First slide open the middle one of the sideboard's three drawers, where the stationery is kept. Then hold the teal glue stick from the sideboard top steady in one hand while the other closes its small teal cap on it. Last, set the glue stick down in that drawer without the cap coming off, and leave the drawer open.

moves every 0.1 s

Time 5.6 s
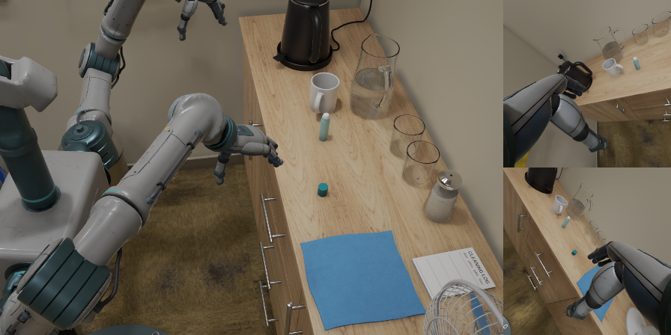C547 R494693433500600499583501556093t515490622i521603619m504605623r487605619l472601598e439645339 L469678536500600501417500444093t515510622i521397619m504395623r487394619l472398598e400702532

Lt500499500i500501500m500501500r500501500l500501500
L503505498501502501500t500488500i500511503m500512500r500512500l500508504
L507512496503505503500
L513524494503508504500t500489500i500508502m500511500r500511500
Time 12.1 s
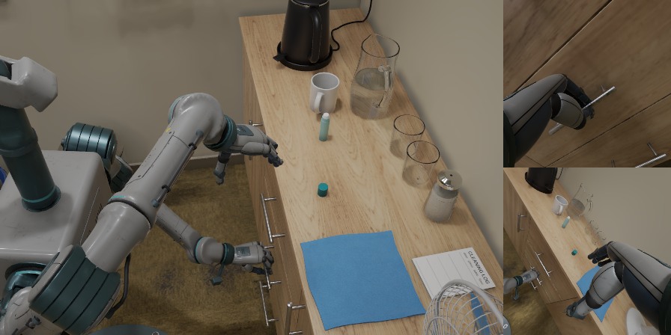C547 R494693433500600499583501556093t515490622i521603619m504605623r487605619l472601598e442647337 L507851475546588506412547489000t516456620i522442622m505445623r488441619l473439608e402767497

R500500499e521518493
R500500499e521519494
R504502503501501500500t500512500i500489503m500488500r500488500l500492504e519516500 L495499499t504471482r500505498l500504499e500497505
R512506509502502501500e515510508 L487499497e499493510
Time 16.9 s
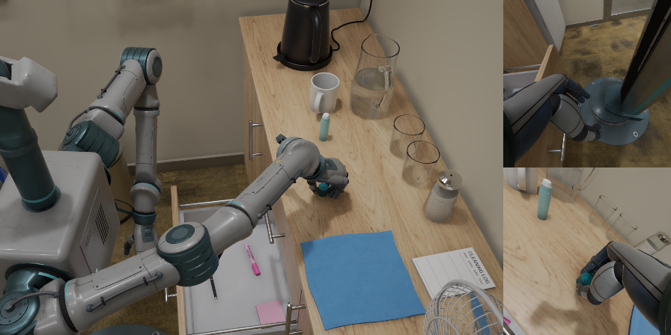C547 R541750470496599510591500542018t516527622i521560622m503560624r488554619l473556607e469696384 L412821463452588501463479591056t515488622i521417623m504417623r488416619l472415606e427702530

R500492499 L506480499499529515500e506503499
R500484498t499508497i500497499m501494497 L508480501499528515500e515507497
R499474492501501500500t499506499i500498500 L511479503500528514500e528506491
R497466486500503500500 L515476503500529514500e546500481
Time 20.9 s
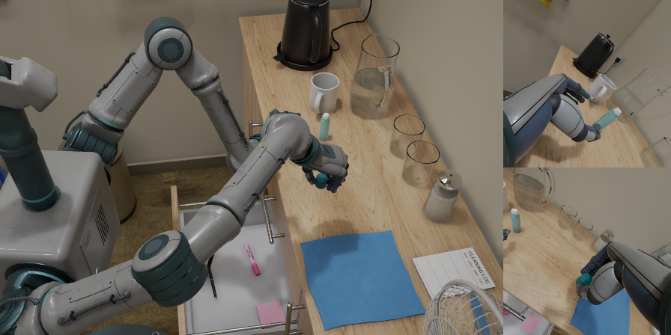C547 R536717447497599512597500524019t515526623i521560622m504560624r488554619l473556607e466671360 L531738514593524528529500404056t515488622i521417623m504417623r488416619l472415606e454656486

Rt500507498
hold
Rt500509498i500498500 L501500500t500498500i500501500m500503500r500504500l500503501
Rt500511497 L510501502t500490500i500510500m500512500r500512500l501511502
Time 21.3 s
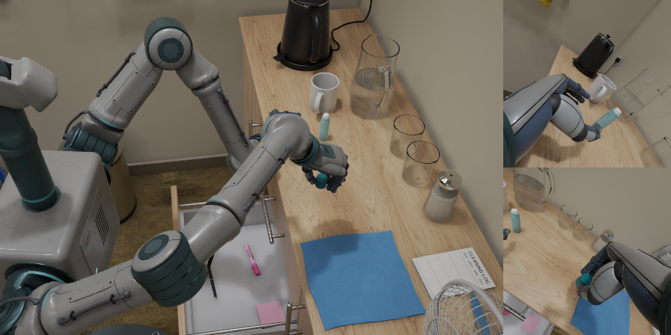C547 R536717447498599512597500524019t515527622i521560622m504560624r488554619l473556607e466671360 L531738514593524529530500404054t515487622i521417623m504419623r488418619l472417606e454656486

Rm501494498 L520502504t500490500r500512500l501512502
L527504506t500491500i500509500m500512500r500512500l500511501
L530506508t500495500i500510500m500512500r500511500l500512500
Rm500493497 L525506507t500496500i500513499m500510500r500510500l500505500
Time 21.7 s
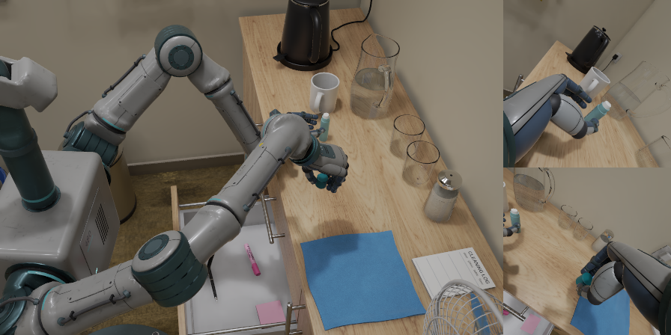C547 R536717447498599512597500524018t515527622i521560622m504561624r488554619l473556607e466670360 L543740517593524529530500404029t515477622i521431623m504435623r488434619l472432608e458661487

L519504505t500494500i500509499m500505500r500504500l500505500
L510502503t500490500i500506499m500503500r500503500l500504500
Lt500499500i501500500m500501500r500505500l500507500
Lt500497499i500503500m500503499
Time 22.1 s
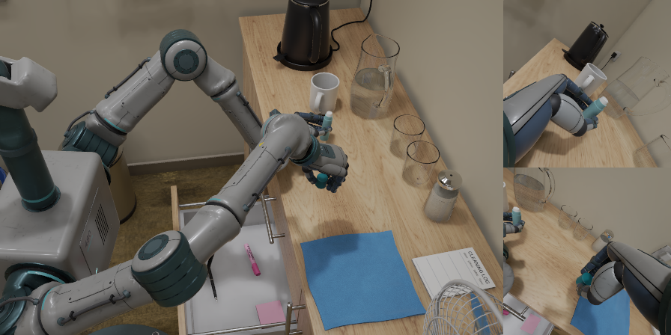C547 R536717447498599512597500524018t515527622i521560622m504561624r488554619l473556607e466670360 L547741518593524529529500404021t515474622i521437623m504438623r488440619l473438608e461664487

Lt500493497i500506499m500505498
Lt501490497
Lt501488496i500507498m500506498r500504500l500503500
L500500500i500507498r500502500l500504500
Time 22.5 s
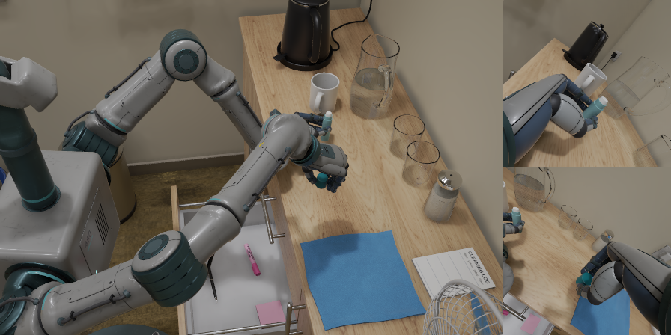C547 R536717447497599512597500524018t515527622i521560622m504561624r488554619l473556607e466671360 L547741518593524528529500404019t516473622i521439623m504439623r487442620l473441608e461664487

Lt500488497
Lr500502499
Lm500505499
hold
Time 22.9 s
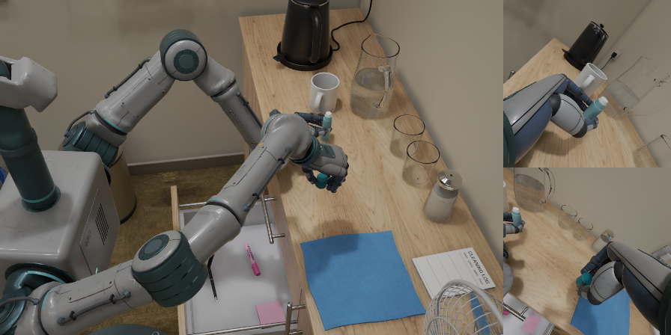C547 R536717447497599512597500524018t515527622i521560622m504561624r488554619l473556607e466671360 L547741518593524528529500404019t516474622i521439622m504440623r487443619l473444607e461664488

hold
L499494493501502500500
L497488483501504499500
L494487471501505499500
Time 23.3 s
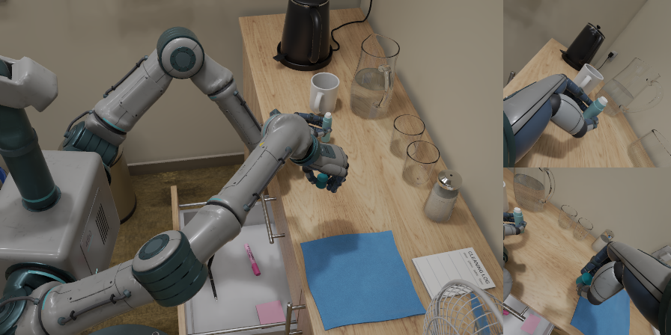C547 R536717447497599512597500524018t515527622i521560622m504561624r488554619l473556607e466671360 L546738513594524525526500403019t516474622i521439622m504440623r487444619l473444607e459661486

L492491460501506499500
L491495454501507499500
L491498452501508499500
L491500452501508499500
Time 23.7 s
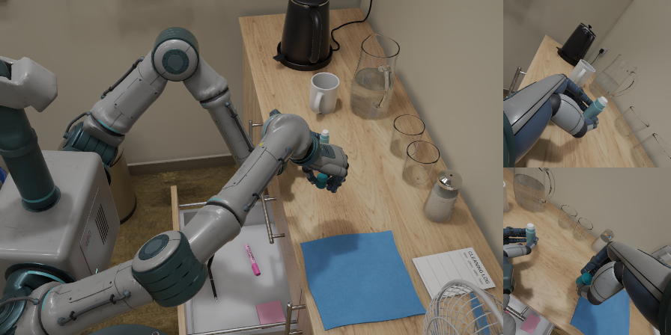C547 R536717447497599512597500524018t515527622i521560622m504561624r488554619l473556607e466671360 L542736492596522515515501401019t516474622i521439622m504440623r487444619l473444607e459657478

L490501451501508499500
R500502503500501500500 L490501452502508500500
R500504506500502500500 L491501452502508500500
R500507509500503500500 L491501454501507499500
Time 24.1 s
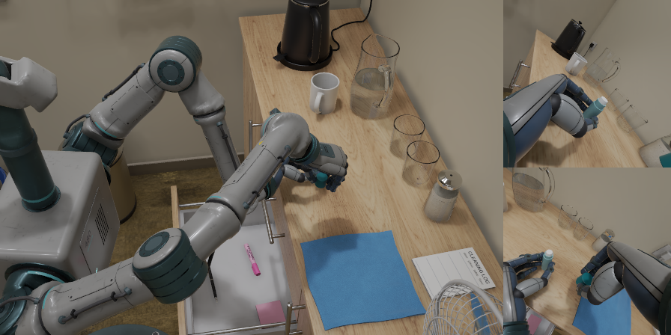C547 R536718449498599512598500522018t515527622i521560622m504561624r488554619l473556607e466671362 L537737470598521504503503400019t516474622i521439622m504440623r487444619l473444607e460655468

R500508510500503500500 L492501457501506499500t499487496m501506497r501500500
R501508509500503500500t499509498m501492497 L494504465501506499500
R501508507500503500500 L495507472500505499500
R500509504500502500500 L497510482500503500500
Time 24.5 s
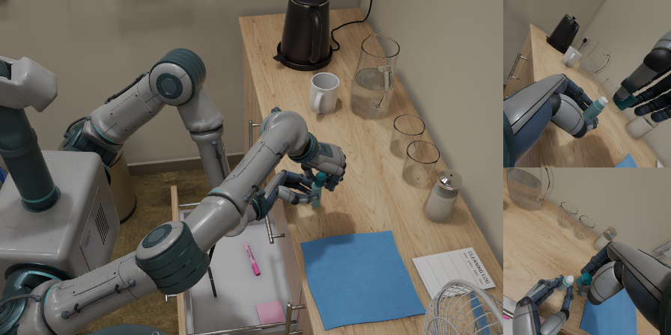C547 R536722453498599512598500518018t515527622i521560622m504560624r488554619l473556607e466672367 L534739455598520496496504400019t515474622i522439622m505440623r488443619l473444607e461656459

R500508502 L498510489
R500507501 L499506495
R500505501
hold
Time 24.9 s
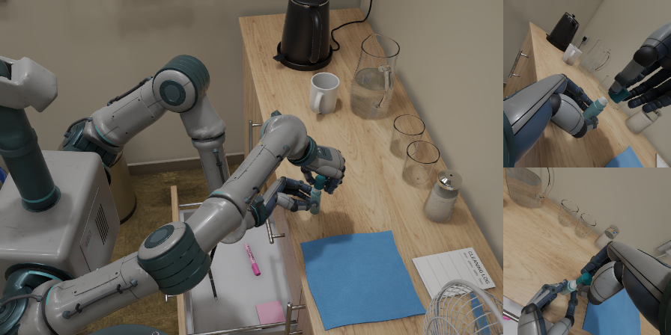C547 R536724453498599512598500517018t515527622i521560622m504560624r488554619l473556607e467673367 L534741453598521496495504400019t515474622i522439622m505440623r488443619l473444607e463658456

R500501500
hold
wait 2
L500500500
L500501500
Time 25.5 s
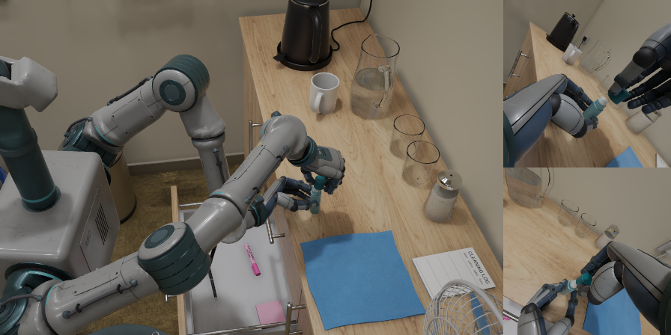C547 R536725453498599512598500517018t515527622i521560622m504560624r488554619l473556607e467674367 L534741454598521496495504400019t515474622i522439622m505440623r488443619l473444607e463658456

L500502500
L500502500
L500502500
L500503500
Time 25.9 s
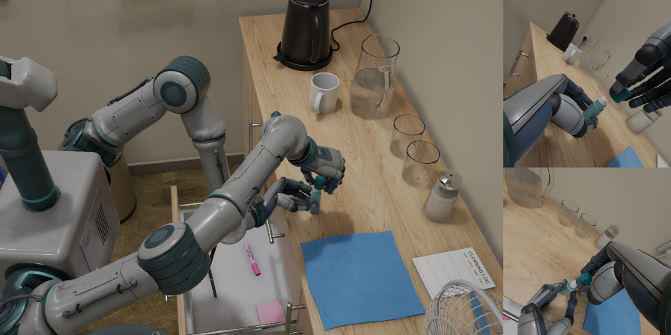C547 R536724453498599512598500517018t515527622i521560622m504560624r488554619l473556607e467674367 L534742454598520496495504400019t515474622i522439622m505440623r488443619l473444607e464659456

L500500500
hold
hold
hold
hold
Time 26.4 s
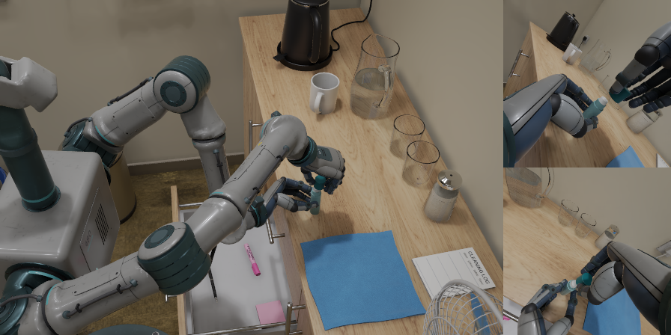C547 R536725453498599512598500517018t515527622i521560622m504560624r488554619l473556607e467674367 L534742454598521496495504400019t515473622i522439622m505440623r488443619l473444607e464659456

hold
R498504504497500498500
R496507507494500496500
R497509507494500496500t501509498
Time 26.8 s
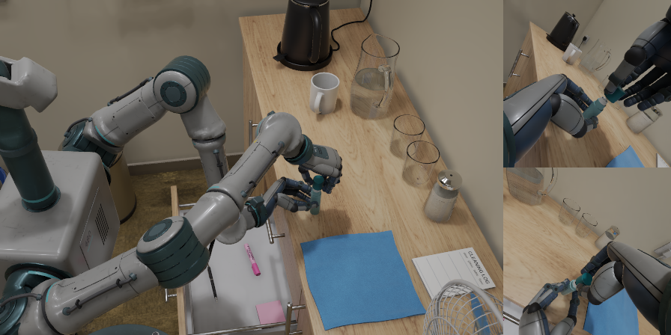C547 R535726455502600506598497518018t515527622i521560622m504560624r488554619l473556607e466673370 L534742454598521496495504400019t515473622i522439622m505440623r488443619l473444607e464659456

R498508504496500498500 L500500500
R499505501
R500502500
hold
hold
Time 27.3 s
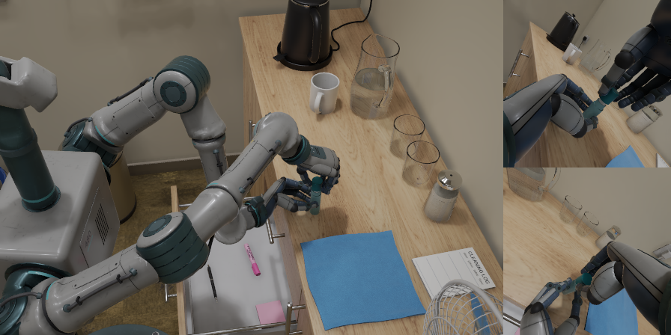C547 R535728455503600504598497518018t516527622i521560622m504560624r488554619l473556607e466673372 L534742453598521496495504400019t515473622i522439622m505440623r488443619l473444607e464659456

hold
R500501499
R500502499
R501503499
R501503500t499509498
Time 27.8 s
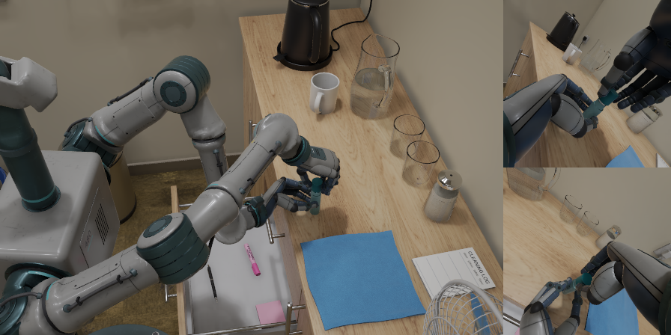C547 R535729455503600504598497518018t516527622i521560622m504560624r488554619l473556607e466674372 L534742453598521496495504400019t515473622i522439622m505440623r488443619l473444607e464659456

R500503500
R500504500
R500504500
R500503500
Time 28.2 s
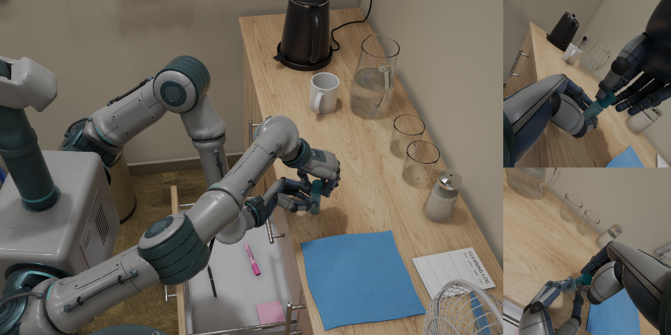C547 R535731455503600504598497518018t516527622i521560622m504560624r488554619l473556607e466674371 L534742453598521496495504400019t515473622i522439622m505440623r488443619l473444607e464659456

hold
hold
R500500500 Lt501487497i499506499
hold
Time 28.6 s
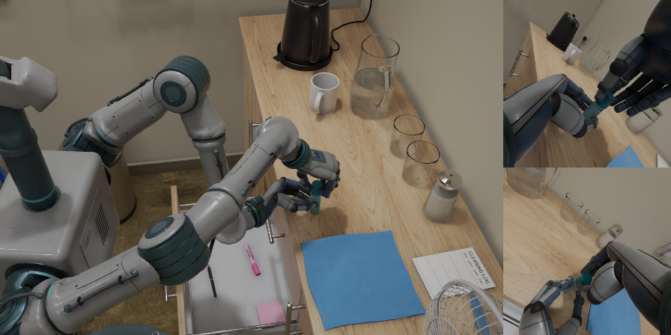C547 R535731455503600504598497518018t516527622i521560622m504560624r488554619l473556607e466674371 L534742453598521496495504400019t515473622i521439622m505440623r488443619l473444607e464659456

Rt499512497i500497500
R500502500t499518494i500494499m500491496
R500503500t500520493i500493498m500490495
R500504500t500522493i499491498m500487495r500498500l500498500
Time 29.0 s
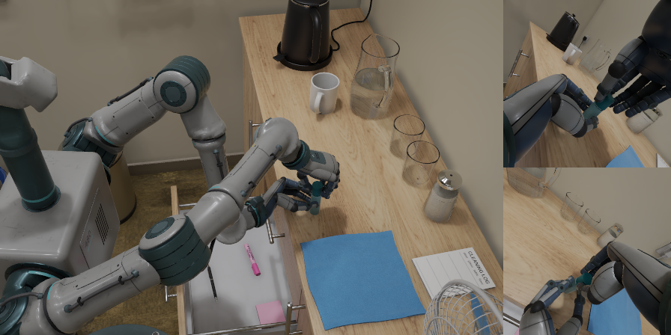C547 R535732455503600504598497518017t515528622i521559622m503561624r488554619l473556607e467675371 L534742453598521496495504400019t516474622i521440622m505440623r488443619l473444607e464659456

R500504500t500521493
R500504500
R500505500t500521492i500491497m502486494l500499500
R500506500t501524491i500490497m502485494
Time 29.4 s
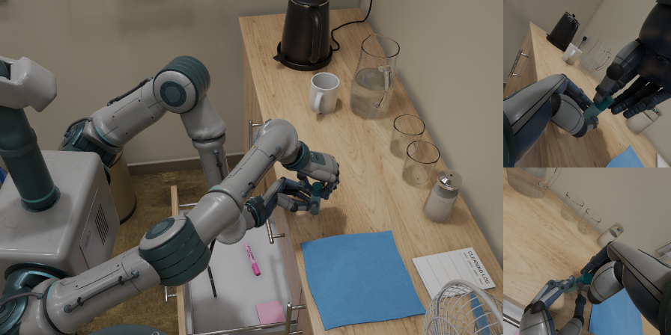C547 R535733455503600504598496518016t515529622i521559622m503560624r488552619l472554607e467675371 L534742453598521496495504400019t516474622i521440622m505440623r488443619l473444607e464659456

R500507500t501526489i499488496m502485493
R500509500t501527489m502484492
R500510500
R501501500500500500500
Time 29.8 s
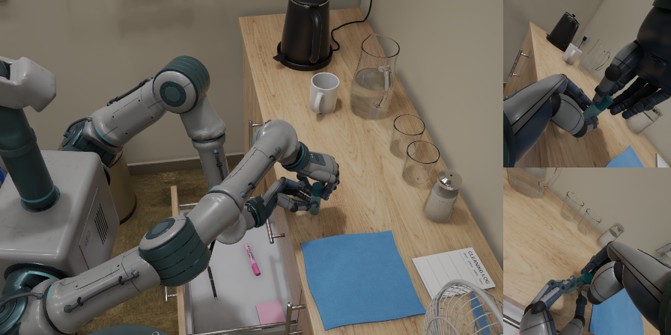C547 R535733455503600504598496518016t515529622i520559622m502560624r488552619l472553607e467675371 L534742453598520496495504400019t515474622i521440622m505440623r488443619l473444607e464659456

R500500500
hold
hold
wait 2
R500501499
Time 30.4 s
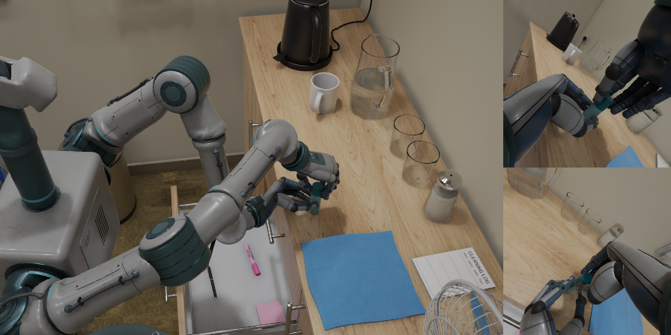C547 R535733455503600504598496518016t515529622i520559622m502560624r488552619l472553607e467675371 L534742453598521496495504400019t515474622i521440622m505440623r488443619l473444607e464659456

R500499499499501500500
hold
R500498500t499524491i500490497
Rt498519493i500492498m502485493 Lt500486496i500505499
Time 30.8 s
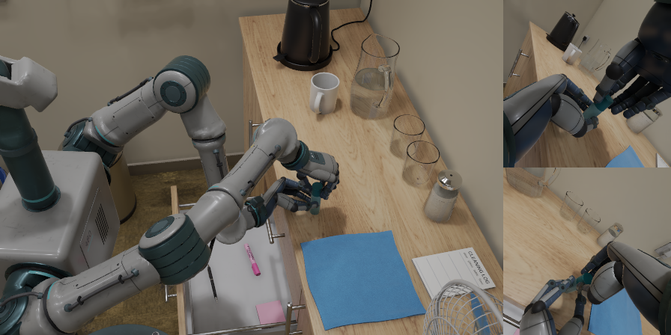C547 R535732455503600503598496517016t515529622i521559622m503560624r488552619l472553607e466675372 L534742453598520496495504400019t515474622i521440622m505440623r488443619l473444607e463659456

hold
Rt499522492i500491498m502484493
Rt500525490i500490497m502483492
Rt500528489i499489497 L501501500t500490497i499503499m500504499
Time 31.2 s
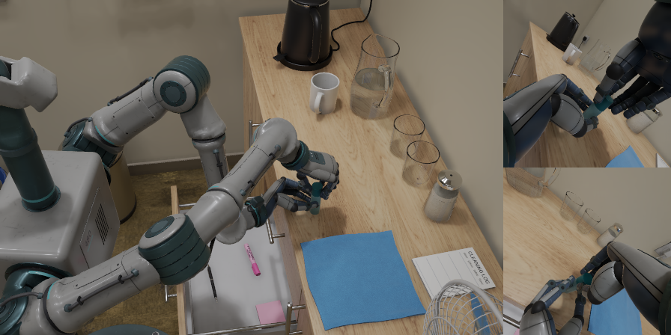C547 R535732455503600503598496517016t515529622i522559622m501560624r488552619l472553607e466675372 L534742453598520496495504400019t515474622i521440622m505440623r488443619l473444607e463659456

Rt500527490 Lt500496499i500501500m500501500
Rt500525490m504483492 L500501500t500501500i500499500m500499500r500499500l500499500
Rt500524491i499490497 Lt500503500i500497501m500497500r500496500l500496500
Lt500505500i500495501m500495500r500494500l501497500
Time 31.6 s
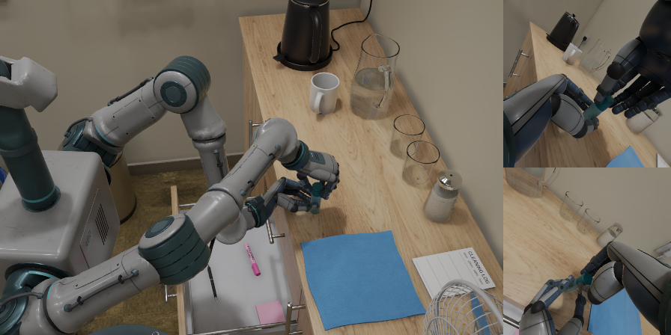C547 R535732455504600503598496517016t514528622i521558622m505560624r488552619l472553607e466675372 L534742453598521496495504400024t516477622i521438623m505438623r488441619l473442608e464659456

Rt500521492i500494498m501484492 Lt500515499i500481500m500482499r500480500l500477499
Rt500518494i500496499m500486494 Lt500511499i500482500m500486499l499480499
Lt499506499i500486499m500486499r500487500l498482499
Rt501519494 Lt499500500i500495499r500492500l500491499
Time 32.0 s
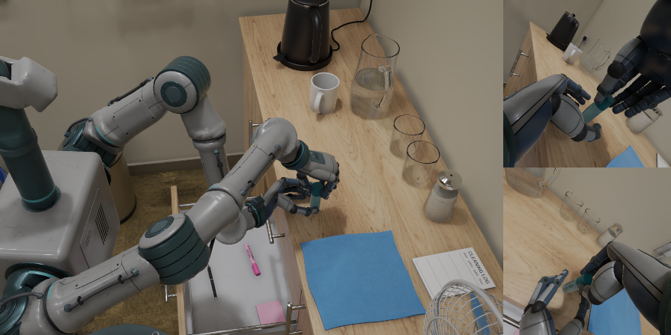C547 R535732455504600504598496517017t513528622i521558622m504560624r488552619l472553607e466674372 L534742453598521496495504400052t515487622i521420623m505421622r488422619l472420607e464659456

Lm499496500
Lt500499500
hold
Rt502520494 L498499500
L489497500
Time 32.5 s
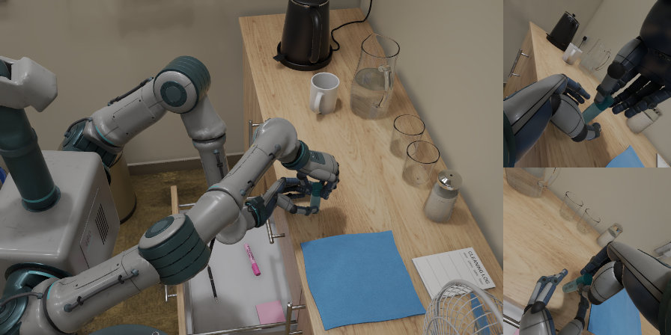C547 R535732455503600503598496517017t513527622i521558622m504560624r488552619l472553607e466674372 L533742453598521496495504400052t515486622i521419623m504419622r488418620l473417606e463659456

R500498500 L479495503500501500500
R499488500500499500500 L474493513500504500500
R496478500500498501500 L475492526500508499500
R484474501500493503500 L482493540500513499500
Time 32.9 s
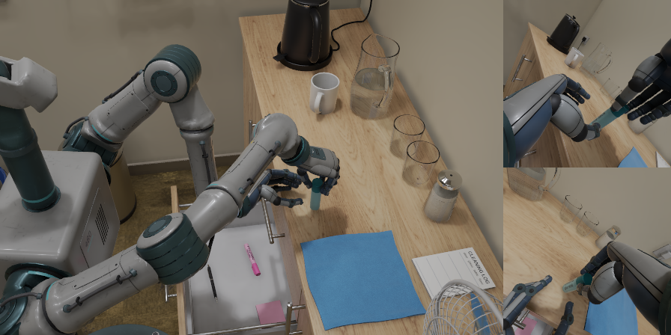C547 R535727455503600504598497519017t514528622i521558622m504560624r488552619l472553607e466673371 L524739459597520490489504401052t515486622i521419623m504419622r488418620l473417606e458653459

R469476501499486505500 L490494550500517500500
R458484501499483505500t502521493i499494499m501485493 L493495553499518500500
R452494501499482506500t503523491i499493498m501484492 L493495553499518500500
R451507500499481506500t503526490i499492498m501483492 L494494552500518500500
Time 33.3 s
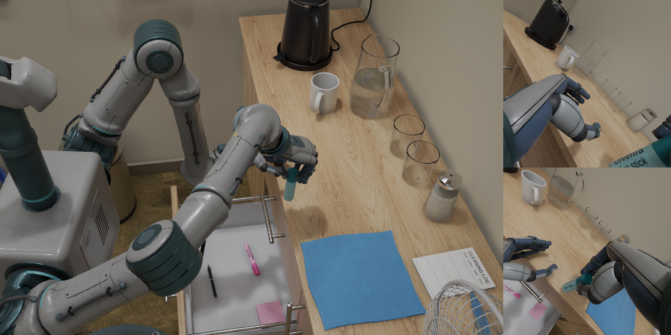C547 R518721455495600502591504541016t514528622i521558622m504560624r488552619l472553607e464667362 L520736481591520464463504407052t515486622i521419623m504419622r488418620l473417606e451648472

R454518500499481505500t503528489i499491497 L496494549500517499500
R457529500499481503500i499490497 L496496542500514500500
R460536501499481502500 L497497534501511500500
R465542501499482501500t501525491i500491498 L498497525501508500500
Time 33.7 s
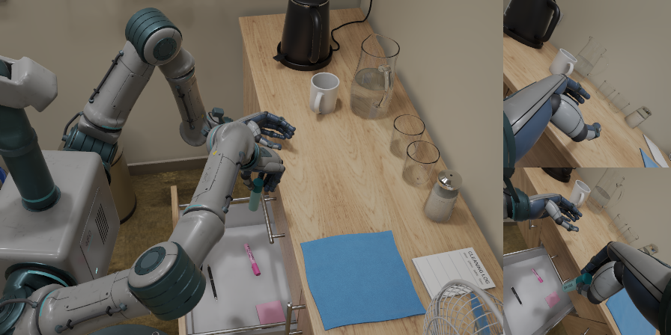C547 R498732455490600499576508565016t515528622i521559622m505560624r488552619l472553607e466671354 L518734499581520445443504418052t515486622i521419623m504419622r488418620l473417606e448649483

R468546501499482500500t501522492i500492498m500484492 L498499517500506500500
R473547501498482498500t501520493i500493498m500485493 L499500508500503500500
R476548502498482496500t501519494i499495499m500486494
R480548503499482495500 L500499500
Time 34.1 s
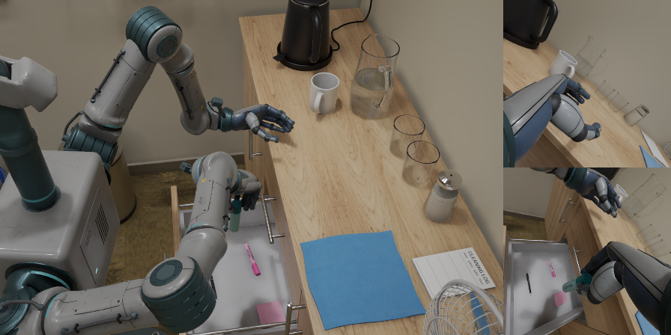C547 R486752456495600494555508583016t515528622i521558622m504560624r488552619l472553607e470678354 L517734504578521441439504421052t515486622i521419623m504419622r488418620l473417606e447650486

R485547504500482494500t501520493m500486493
R492546505500483493500i500494499
R498548506501483494500t501523492i500493498m501485493
R505550507502487496500t501528489i500490497m502484492
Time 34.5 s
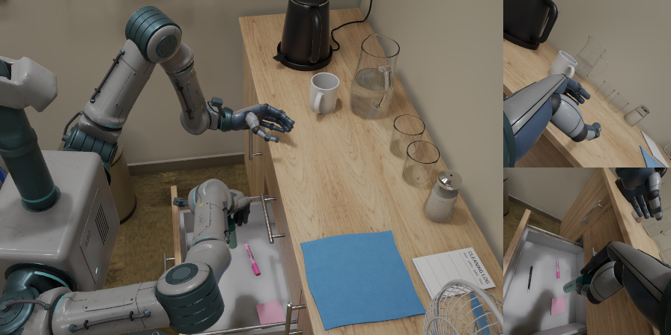C547 R482773458506600494531504595016t516528622i521559622m503559624r488552619l472553607e473688358 L517734504578521441439504421052t515486622i521419623m504419622r488418620l473417606e447650486

R510551507504493499500t501529488
R510551505505499504500e505543504
R508550502504504508500m500483492e502545500
R505551500503505506500t500527489i498490497
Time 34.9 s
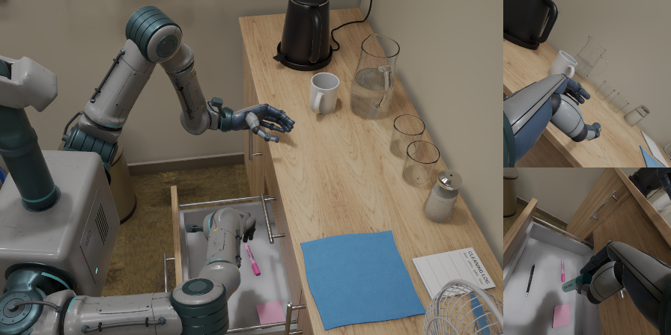C547 R485796461501600499527500596016t516528622i522558622m506560624r488552619l472553607e475706361 L517734504578521441439504421052t515486622i521419623m504419622r488418620l473417606e447650485

R502554500
R501554500
R501555499t501525490i499491497e491541511
R501554499e488540511
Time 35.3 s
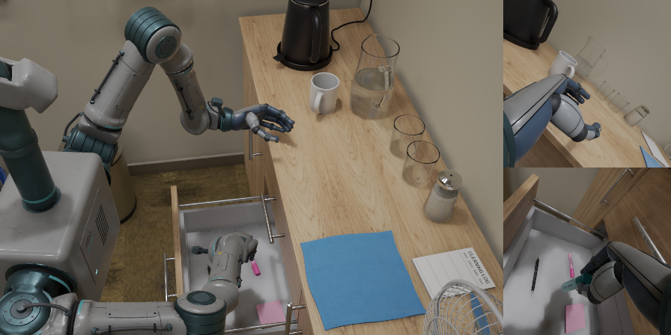C547 R485817461499600501529500596016t515528622i521558622m507561624r488552619l472553607e473723365 L517734504578521441439504421052t515486622i521419623m504419622r488418620l473417606e447650485

R501552499t502526490m498482491e486537513
R502543500t503528488m498481490e486531512
R501536500
R501527499
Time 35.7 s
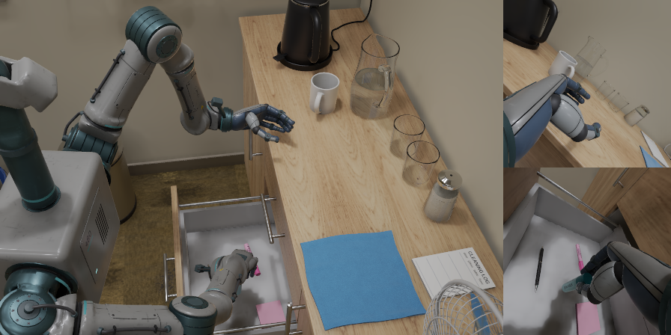C547 R485837461499600501529499596016t516529622i521559622m505560624r488552619l472553607e467736371 L517734504578521441439504421052t515486622i521419623m504419622r488418620l473417606e447650486

R501518500
R501509500
Rt499519493i499492498m500485493
R501500500
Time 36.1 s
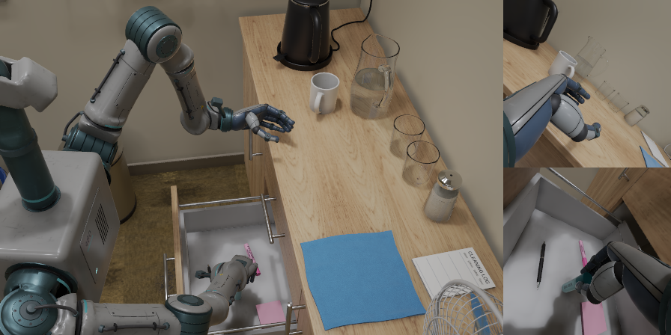C547 R485844461499600501529499596016t517529622i521559622m505560624r488552619l472553607e465739373 L517734504578521441439504421052t515486622i521419623m504419622r488418620l473417606e447650486

Rt498519494
Ri500492498
hold
hold
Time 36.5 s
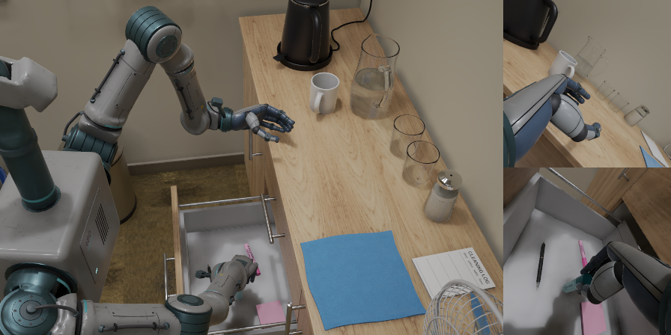C547 R486844461499600501529499596016t516528623i521558622m504559624r488552619l472553607e465739373 L517734504578521441439504421052t515486622i521419623m504419622r488418620l473417606e447650486

Rt499521493i499495499m501486494
hold
R500502500t499520493i499496499m501487494
R500505500
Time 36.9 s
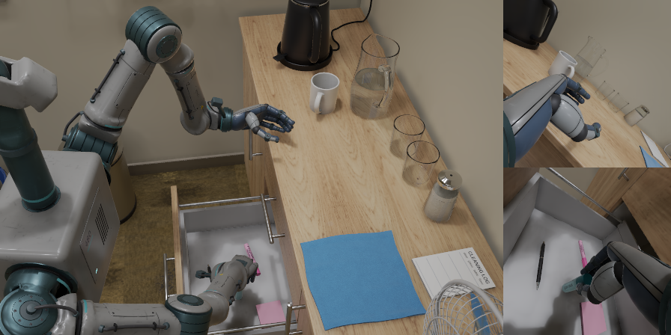C547 R486844461499600501529499596016t515528623i521558622m504560624r488552619l472553607e465739374 L517734504578521441439504421052t515486622i521419623m504419622r488418620l473417606e447650486

R500506500
R500506500t500520493i500495499
R500506500
R500506500
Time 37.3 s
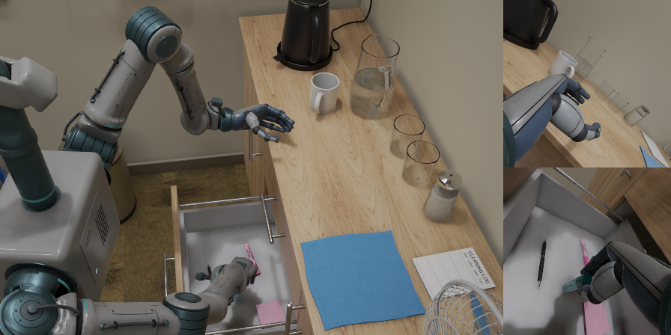C547 R486847461499600501529499596016t515528622i521558622m504560624r488552619l472553607e464740376 L517734504578521441439504421052t515486622i521419623m504419622r488418620l473417606e447650486

R500505500
R500499499t500522492i499494498m500485493
Rt500523492
Ri499493498
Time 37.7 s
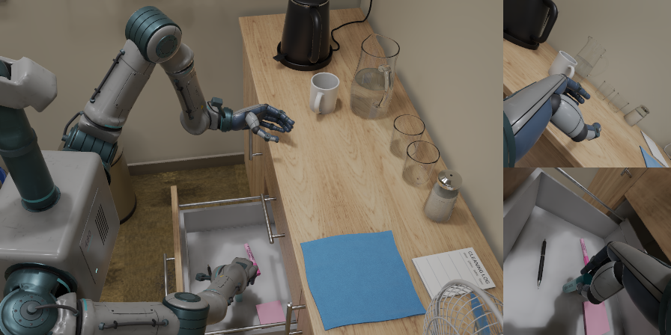C547 R486847460500600501529499596016t515528622i521559622m502560624r488552619l472553607e464740376 L517734504578521441439504421052t515486622i521419623m504419622r488418620l473417606e447650486

Ri500493498
hold
hold
Rt499520493
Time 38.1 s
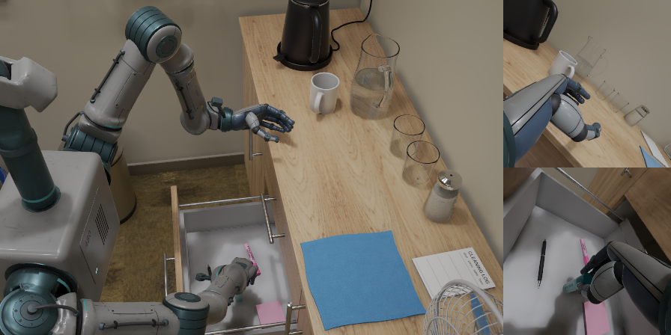C547 R486847461499600501529499596016t515529622i521559622m502560624r488552619l472553607e463740376 L517734504578521441439504421052t515486622i521419623m504419622r488418620l473417606e447650486

Rt499518494i499494499m503486494
R500500500t499508498i500497500m502494498
Rt500499500i500501500m499500500
Rt500498499i500503500m499502499r500503500l500503500
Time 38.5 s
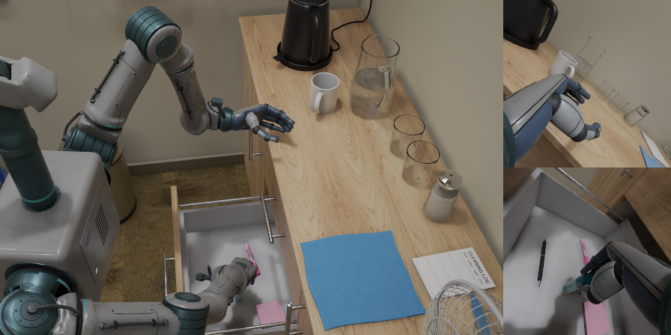C547 R486847461499600501529499596018t515527623i522559622m502561625r488552619l472553607e463740376 L517734504578521441439504421052t515486622i521419623m504419622r488418620l473417606e447650486

Rt500496499i500508501m499504499r500505500l500505501
Rt500490499i500513500m499519499r500521500l500516501
Rt500485500i500515501m501521499r500524500l499523500
Rt500490500i500514500m502515499l500519499
